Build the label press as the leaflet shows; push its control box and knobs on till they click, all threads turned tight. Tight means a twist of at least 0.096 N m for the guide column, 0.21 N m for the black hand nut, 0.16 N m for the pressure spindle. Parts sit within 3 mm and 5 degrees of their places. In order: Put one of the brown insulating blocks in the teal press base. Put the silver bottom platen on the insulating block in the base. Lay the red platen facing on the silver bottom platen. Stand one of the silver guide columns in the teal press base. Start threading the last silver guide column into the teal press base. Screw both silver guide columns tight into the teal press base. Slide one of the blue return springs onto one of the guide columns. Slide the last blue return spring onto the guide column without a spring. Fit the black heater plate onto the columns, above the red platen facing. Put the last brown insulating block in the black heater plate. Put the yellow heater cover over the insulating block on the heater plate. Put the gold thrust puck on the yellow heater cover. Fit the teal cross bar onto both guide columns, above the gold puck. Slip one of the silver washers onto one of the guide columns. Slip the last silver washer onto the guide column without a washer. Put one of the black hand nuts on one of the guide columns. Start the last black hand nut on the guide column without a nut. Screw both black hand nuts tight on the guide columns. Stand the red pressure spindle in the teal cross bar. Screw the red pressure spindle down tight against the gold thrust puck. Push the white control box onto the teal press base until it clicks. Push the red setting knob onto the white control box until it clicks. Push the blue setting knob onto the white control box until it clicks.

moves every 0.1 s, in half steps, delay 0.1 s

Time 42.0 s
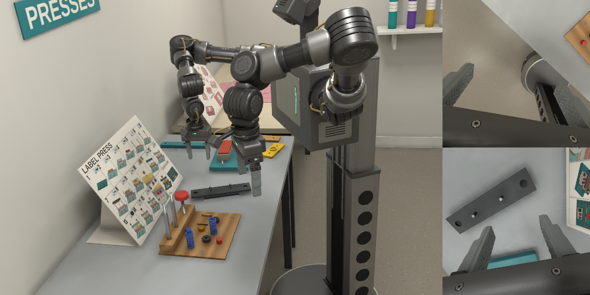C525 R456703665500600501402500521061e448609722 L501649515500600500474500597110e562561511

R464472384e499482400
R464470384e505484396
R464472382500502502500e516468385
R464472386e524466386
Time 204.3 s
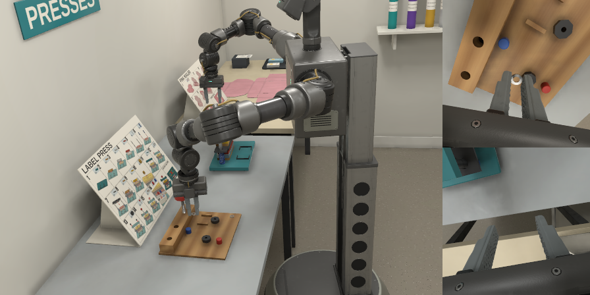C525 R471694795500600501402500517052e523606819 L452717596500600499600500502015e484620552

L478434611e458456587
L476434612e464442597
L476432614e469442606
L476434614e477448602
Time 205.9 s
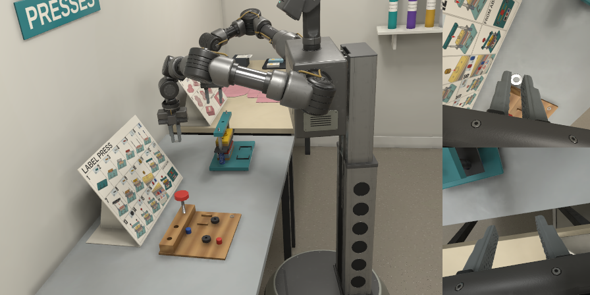C525 R471694795500600500402500517052e523606819 L436686674500600499600500502015e472600626

hold
B496500497
B483500488
B468501477
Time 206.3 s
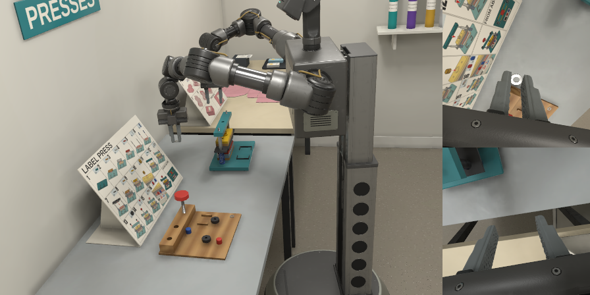C525 R472694795500600500402500518052e524606820 L436686674500600500600500502015e472600626

R514496501 L512492503500502502500 B458501470
B459501472
B468501479
L494504496 B484500488
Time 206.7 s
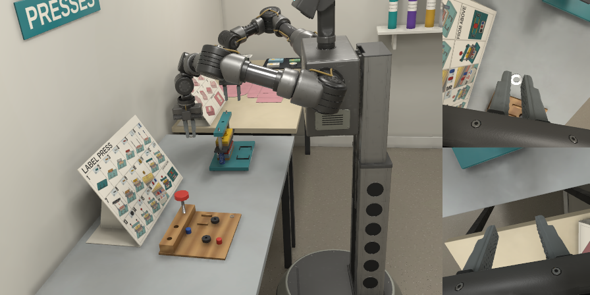C525 R498694802500600500403500525052e551606822 L453686684500600499600500493015e484600633

R480506496 L480514494 B497500492
B502500483
B502500467
R514496505 L511492507 B501500451
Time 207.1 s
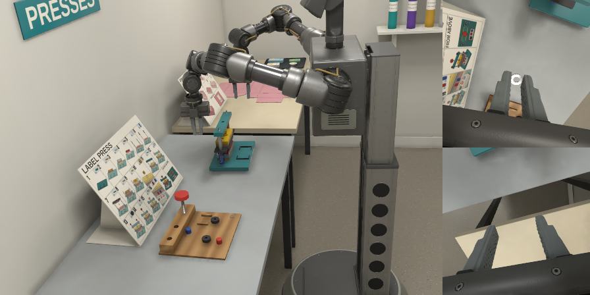C525 R505694804501600501404500529052e561606823 L456687689500600500599500489015e487600637

B499500440
R510498503 B499500433
L498502500 B500500429
B500500428
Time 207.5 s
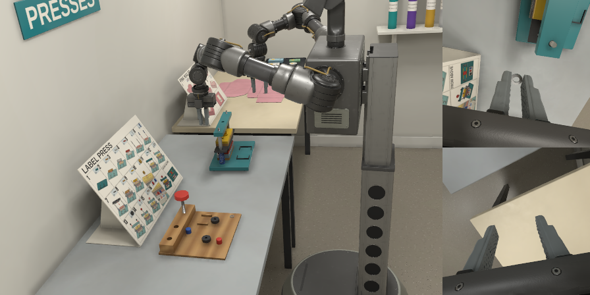C525 R528694817500600500409500542052e588606828 L462686710500600500597500475015e483600658

R498500500 B500500429
B500500435
B500500442
R498498498 B500500452
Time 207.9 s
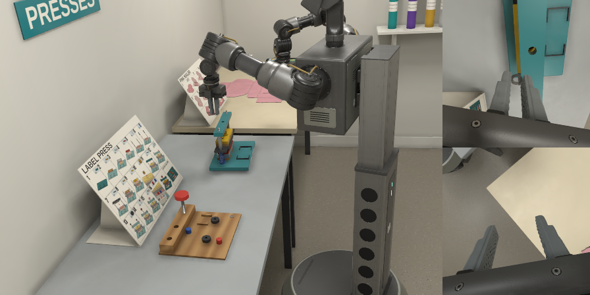C525 R564694831500600500422500562052e621606827 L475686742500600499588500453015e483600683

L494500496 B500500466
R492498497 B500500481
hold
R496500498 L498500496
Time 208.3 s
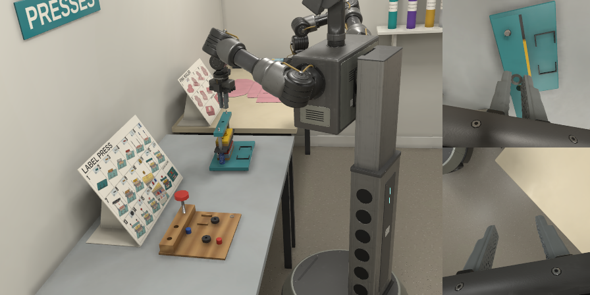C525 R582694834500600500429500571052e639606824 L483686755500600499582500443015e485600695

hold
hold
L500500500
hold
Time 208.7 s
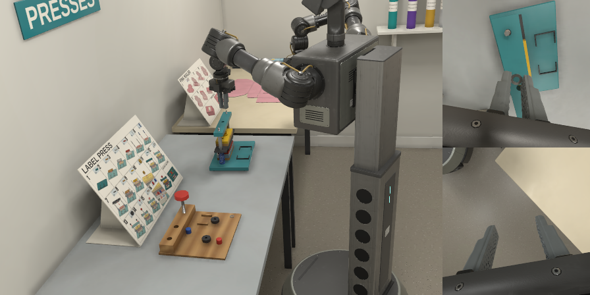C525 R581694834500600500429500571052e638606824 L483686755500600500582500443015e485600695

hold
L500488500
L500474504
L504468524500506500500
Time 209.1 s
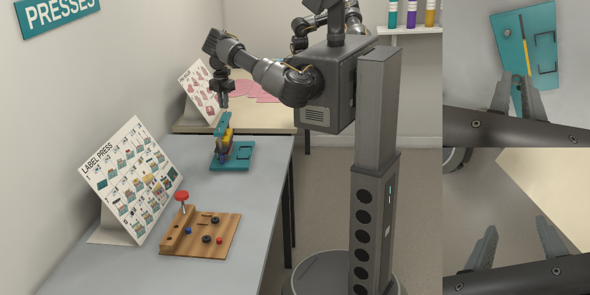C525 R581694834500600500429500571052e638606824 L483685755500600500583500443015e485600695

L508476547500510500500
L511504561500512500500
L509532561500512500500
L507542541
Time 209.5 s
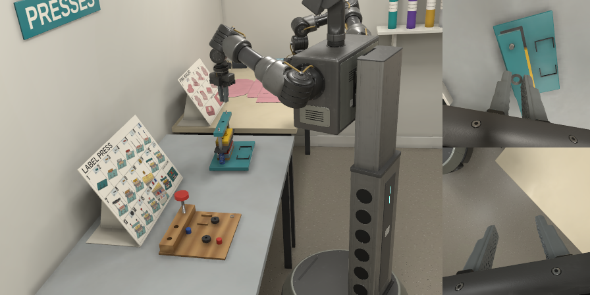C525 R581694833500600500429500571052e638606824 L484681763500600500579500439015e494600702

L501534516
L498520500502500500500
hold
hold
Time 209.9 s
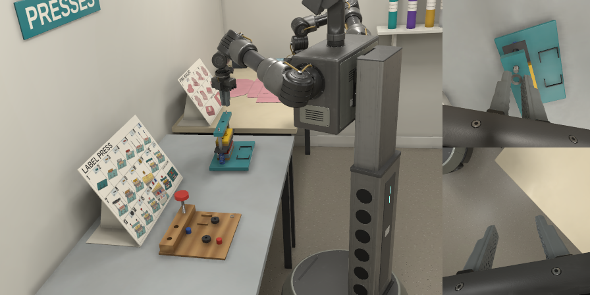C525 R581694834500600500429500571052e638606824 L485689768500600500577500436015e499606708

hold
hold
hold
L500502498
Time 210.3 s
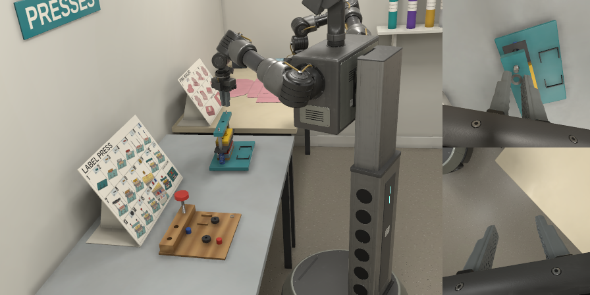C525 R581694834500600500429500571052e638606824 L485689768500600500577500436015e498606708

L500506498
L500510500
L500510500
L500512500
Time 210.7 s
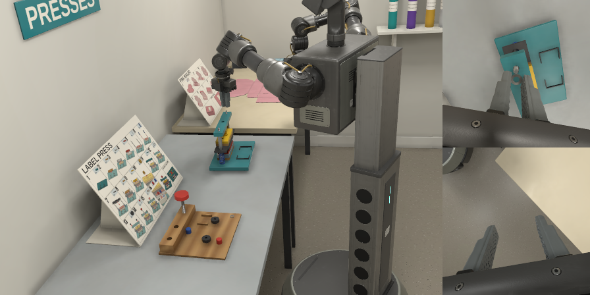C525 R581694834500600500429500571052e638606824 L485690768500600500577500436015e498607708

L500512500
L500510500
L500510500500502500500
L500512500
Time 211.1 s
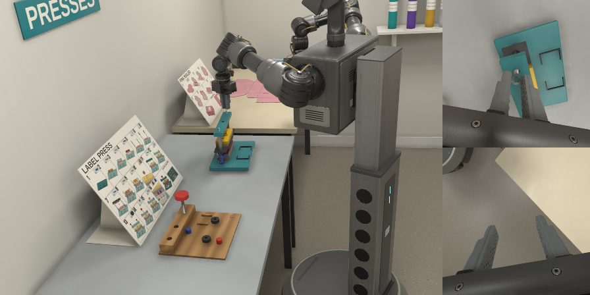C525 R581694834500600500429500571052e638606824 L485692768500600500577500436015e498609708

L500512500
L500512500
L500510500
L500510500
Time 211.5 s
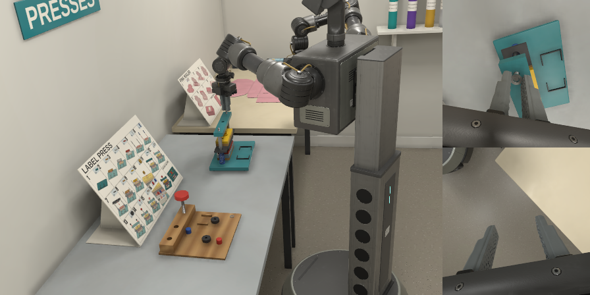C525 R581694834500600500429500571052e638606824 L485695768500600500576500436015e498610708

L500510500
L500512498
L500512498
hold
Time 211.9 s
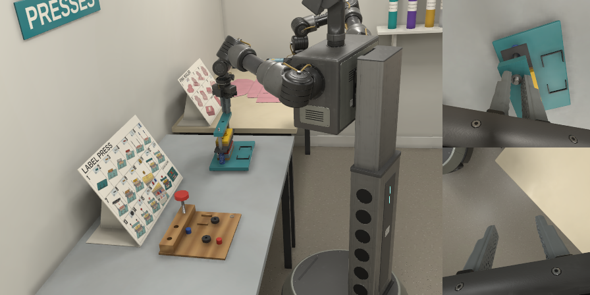C525 R581694834500600500429500571052e638606824 L485697768500600500576500436015e498612709

L500504500
hold
hold
L500500500500500500514
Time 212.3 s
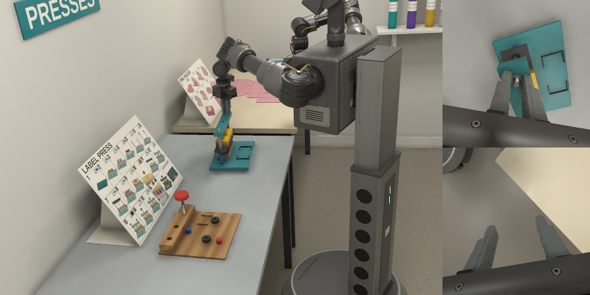C525 R581694834500600500429500571052e638606824 L485698768500600500577500436015e497613709

hold
hold
hold
L500498498
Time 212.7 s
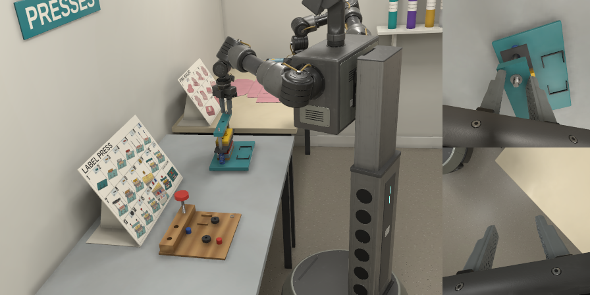C525 R581694834500600500429500571052e638606824 L485698768500600500577500436029e498613709

L500488498
L498472496
L500454482
L500442458
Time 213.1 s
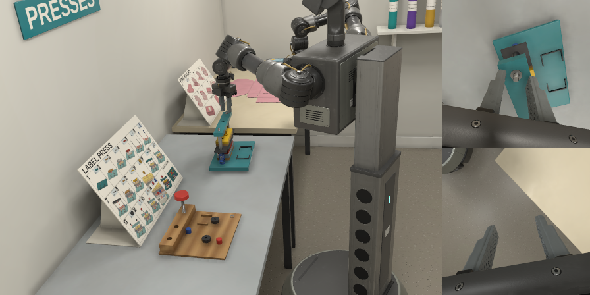C525 R581694834500600500429500571052e638606824 L485696768500600500577500436029e497611708

L499450420e426438423
L497468389e410446400
L497482371500502498500e409460390
L499490369
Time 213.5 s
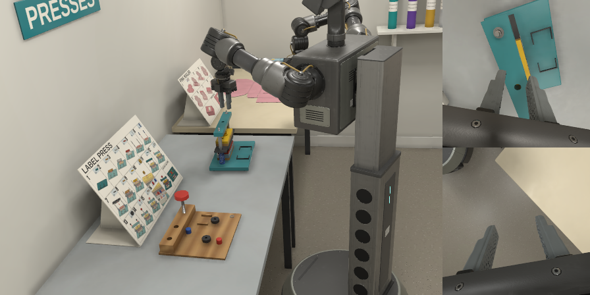C525 R581694834500600500429500571052e638606824 L485686750499600500576501436029e484599694

L501502370498502498500
L501514374498502500500
L501528374498502500500
L501540374
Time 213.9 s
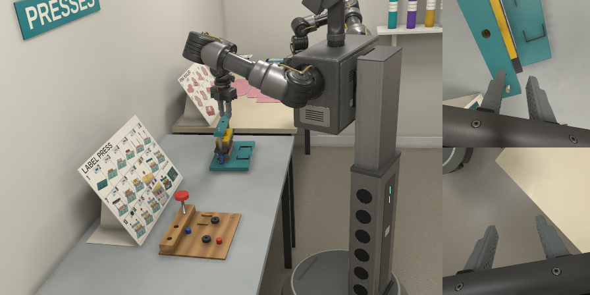C525 R581694834500600500429500571052e638606824 L485687724499600501575501434029e468596671

L498546377498502498500e460524410
L498550379e465528413
L500550382e469532411
L502550380500502500500e472536405
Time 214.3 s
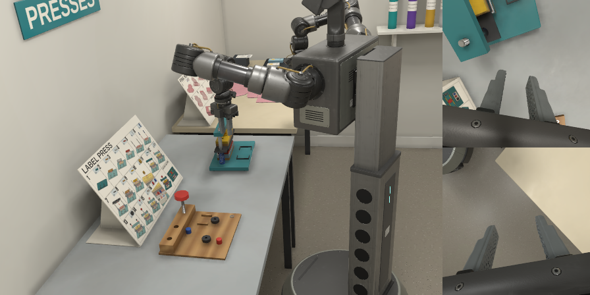C525 R581694834500600500429500571052e638606824 L484696698500600500575500433029e459601652

L500550382
L500550382498502500500
L500550382
L500550382498502500500
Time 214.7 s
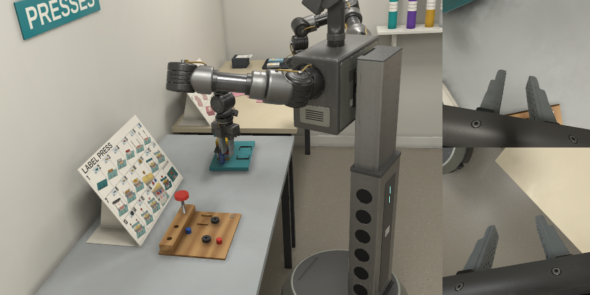C525 R581694834500600500429500571052e638606824 L485707673500600500574500432029e454610631

L500548384500502500500
L500550380e522550365
L500550382500502500500e536546361
L500550384e550542360
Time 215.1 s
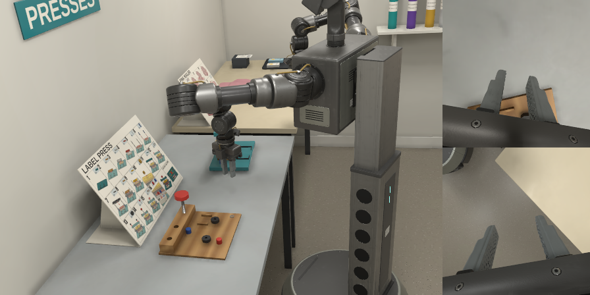C525 R581694834500600500429500571052e638606824 L485717648500600500573500432029e456621605

L500548386e569546355
L499548390e582544361
L500552408498502500500e575542394
L499552438
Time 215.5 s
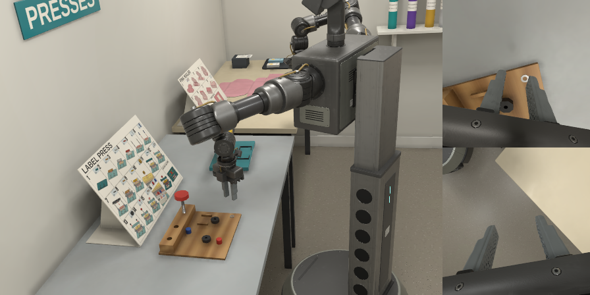C525 R581694834500600500429500571052e638606824 L485728625501600500572500431029e470631575

L499546470
L499532492
L500518500
hold
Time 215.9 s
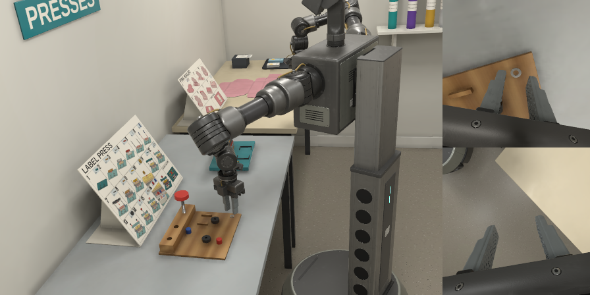C525 R581694834500600500429500571052e638606824 L484737619501600500572499430029e476635567

hold
hold
L500506502502500502500
L498514502
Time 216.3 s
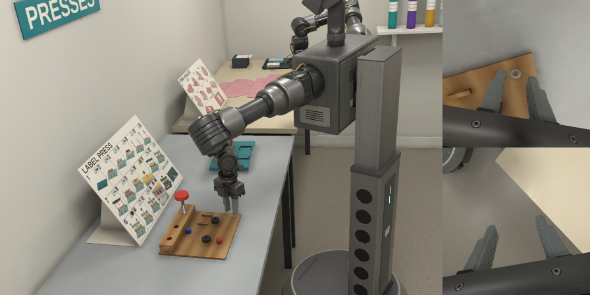C525 R581694833500600500429500571052e638606824 L485737619500600500572500430029e476635568

L500518500
L500518500
L500512500
hold
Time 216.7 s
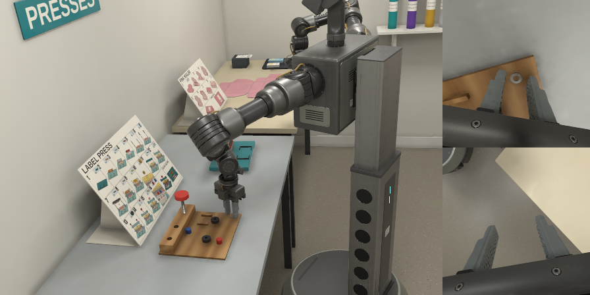C525 R581694834500600500429500571052e638606824 L484741619500600500572500430029e475636568

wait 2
L500500500
L500504500
L500506500
L500508500
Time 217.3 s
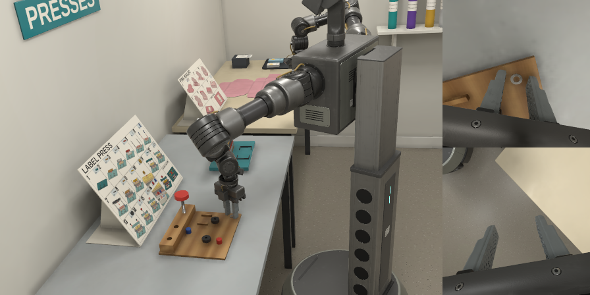C525 R581694834500600500429500571052e638606824 L484741619500600500572501430029e475636568

hold
L500500500
hold
hold
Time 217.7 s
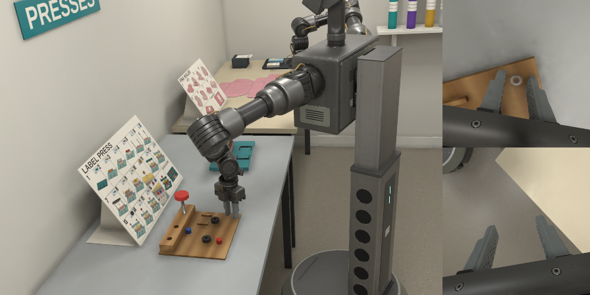C525 R581694834500600500429500571052e638606824 L485742619500600500572500430029e475637569

hold
hold
hold
L500500500500500500483
hold
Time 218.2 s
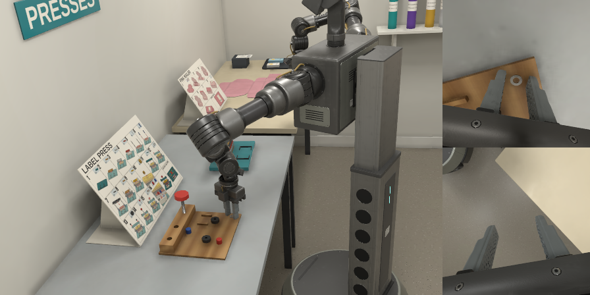C525 R581694834500600500429500571052e638606824 L485742619500600500572500430029e475637569

hold
hold
hold
hold
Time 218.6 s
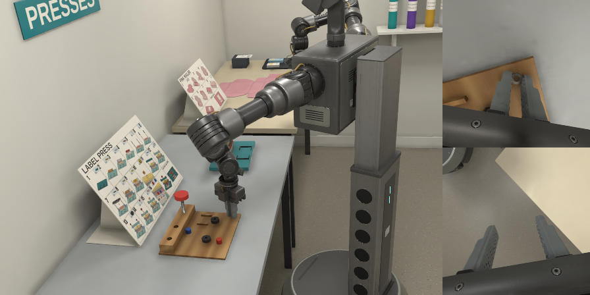C525 R581694834500600500429500571052e638606824 L485742619500600500572500430014e475637569

L500486500
L500470504
L498450522
L496436544500498500500
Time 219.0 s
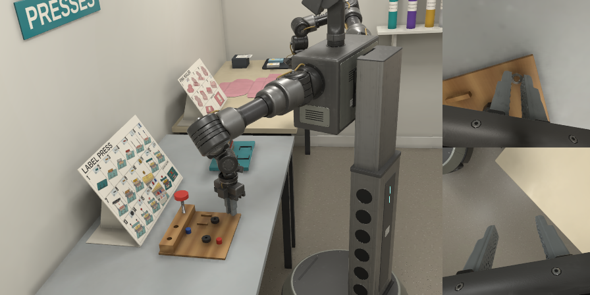C525 R581694833500600500429500571052e638606824 L484737620500600500572501430014e475636568

L493434576
L491438604
L490442618498498500500e420470634
Re500500500 L492442620e434448643
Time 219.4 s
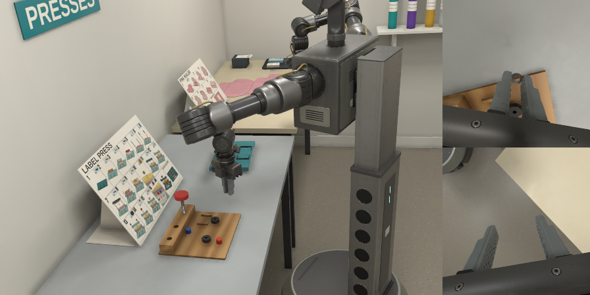C525 R581694833500600500429500571052e638606824 L483724637499600501572501431014e466633581

L492442618500496498500e452436642
L492442616e467438628
L492440616500498500500e480440619
L492442616500498500500e494430622
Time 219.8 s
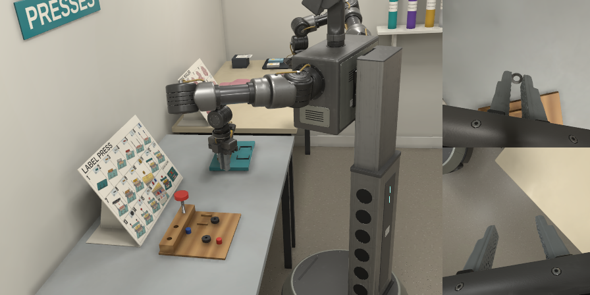C525 R581694834500600500429500571052e638606824 L481712662500600500574500433014e455621609

L490442618e503428611
L490440620500498500500e511440605
L492442618500496500500e516452596
L492442616e522454592
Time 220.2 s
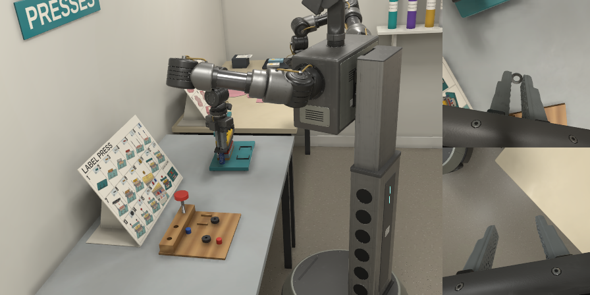C525 R581694834500600500429500571052e638606824 L479699686500600500575500434014e455607634

L490442616502498500500
L490444614e535454587
L493458604500498500500e539456584
L495474586500498500500e534472571
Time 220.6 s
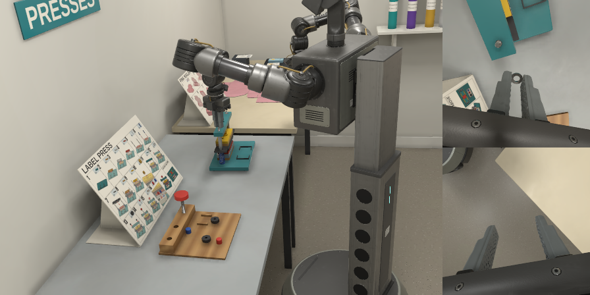C525 R581694834500600500429500571052e638606824 L477688710500600500576500435014e461598653

L496500550e517498542
L496520518e501512516
L496520500
hold
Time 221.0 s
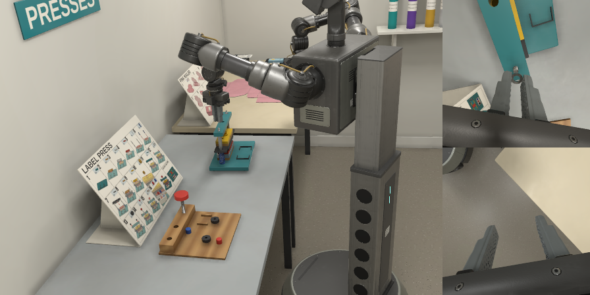C525 R581694834500600500429500571052e638606824 L476688720500600500577499436014e465596664

hold
hold
L502500500
hold
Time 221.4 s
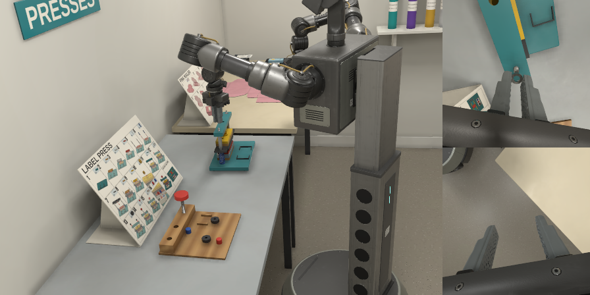C525 R581694834500600500429500571052e638606824 L476688720500600500577500436014e465596664

L500502498
L500506498
L500508498
L498510498
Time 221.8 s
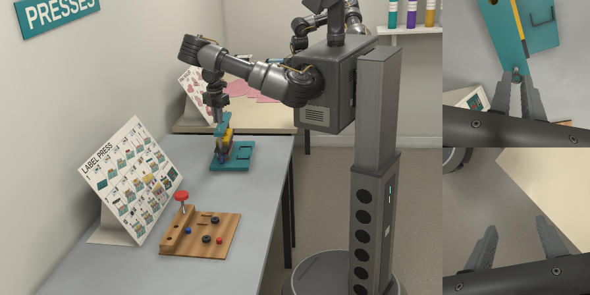C525 R581694834500600500429500571052e638606824 L476689719500600500577500436014e465596664

L498510498
L498510498
L500510498
L500510500
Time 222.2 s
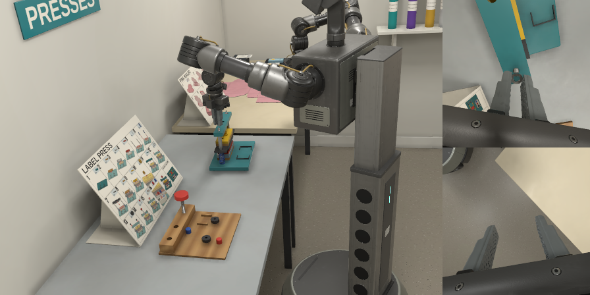C525 R581694834500600500429500571052e638606824 L476691719500600500577500436014e464598664

L500510500
L498510498
L498510498
L500510498
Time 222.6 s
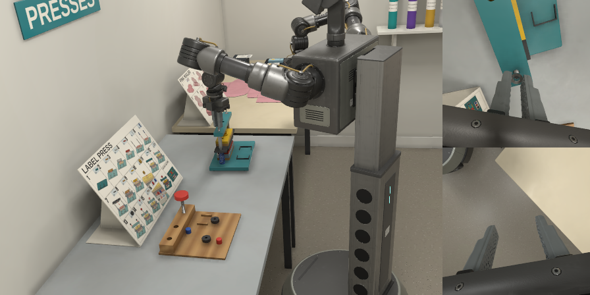C525 R581694834500600500429500571052e638606824 L476694719500600500577500436014e464599664

L500510500
L500510500
L500510500
L500510500
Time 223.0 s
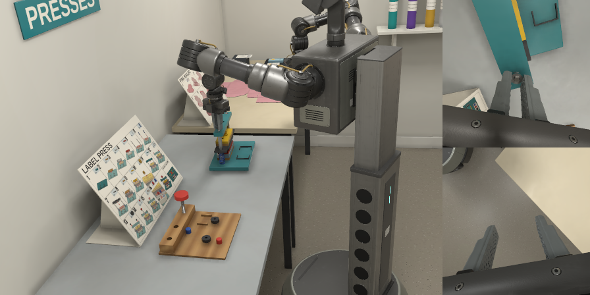C525 R581694834500600500429500571052e638606824 L476696719500600500577500436014e463601664

L500510500
L502510500
L502508500
hold
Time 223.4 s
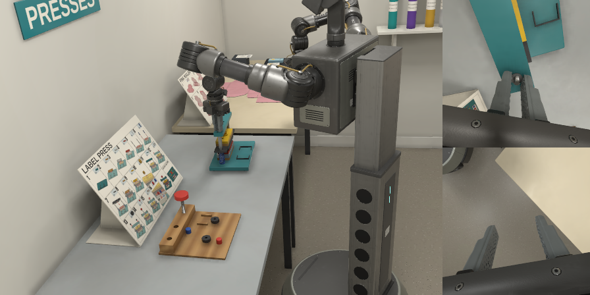C525 R581694834500600500429500571052e638606824 L476698719500600500577500436014e463603665

hold
L500500500500500500528
hold
hold
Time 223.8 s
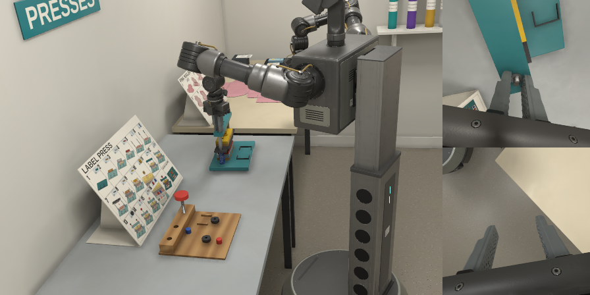C525 R581694834500600500429500571052e638606824 L476698719500600500577500436015e463603665

hold
hold
hold
L500494498
L500484498
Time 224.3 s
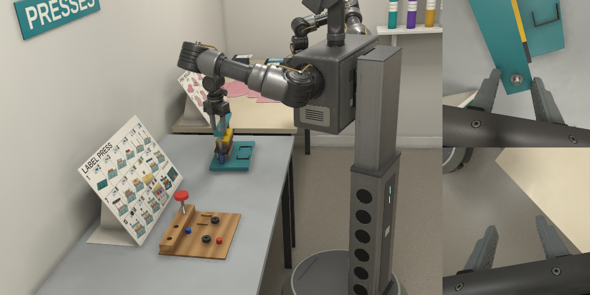C525 R581694834500600500429500571052e638606824 L476698719500600500577500436042e463603665

L499470490
L498460472500498500500
L495472441500496500500
L494506407500494500500e475498418
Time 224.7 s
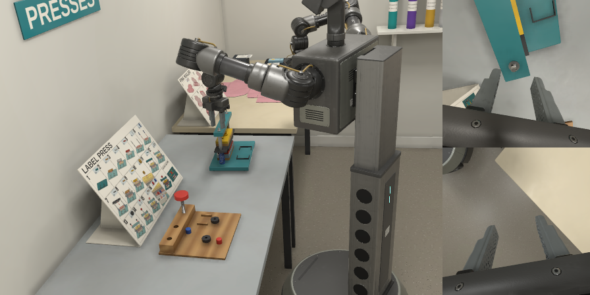C525 R581694834500600500429500571052e638606824 L476692715500600500577500437042e463599661

L491534389500494500500e472512407
L490542381500492500500
L492542383500492500500
L494540383500494498500
